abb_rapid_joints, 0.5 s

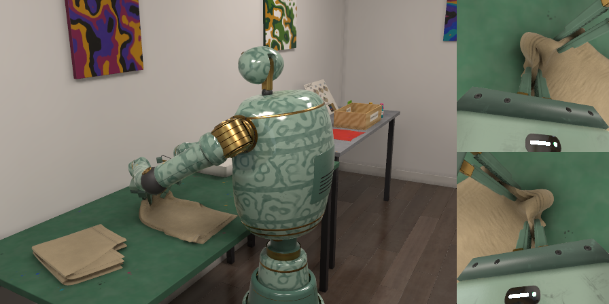R joints 68 19 -79 67 88 -57 -7, 601 -35 45, 28 46 -84, 90 -42 7, 8. L joints 63 17 -68 64 85 -66 -10, 610 47 43, 27 -43 -86, -90 -42 -7, 8. Torso joints 342. Base. Camera -674 1398 764, 52 -81 -27, -84 -54 -3
T_ROB_R: MoveAbsJ [68.3,19.5,-79.2,67.0,88.5,-57.0,-7.3], vmax, fine, tool0;
T_ROB_R: g_MoveTo 8.4;
T_ROB_L: MoveAbsJ [63.4,17.3,-67.8,63.9,84.8,-65.6,-9.9], vmax, fine, tool0;
T_ROB_L: g_MoveTo 8.2;
Set_torso [341.8];
Set_base [0.0,0.0,0.0];

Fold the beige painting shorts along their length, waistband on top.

T_ROB_R: MoveAbsJ [68.1,28.2,-80.8,88.8,72.5,-56.7,10.4], vmax, fine, tool0;
T_ROB_R: g_MoveTo 5.8;
T_ROB_L: MoveAbsJ [61.0,26.3,-69.1,86.0,73.4,-65.1,4.1], vmax, fine, tool0;
T_ROB_L: g_MoveTo 4.8;
Set_base [0.1,0.0,0.0];
